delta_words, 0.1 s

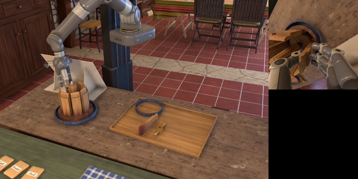R -441 783 1507, 11 99 -12, -35 15 92, 11, tips 0 -39 176, 30 4 174, 0 -5 167, -30 4 174. Base. Camera 957, -1 49 87, 100 2 0

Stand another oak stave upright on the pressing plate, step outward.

R left 1 down 2 near 1 close 11t500517496i500501501m500489494r500500500 B500500500
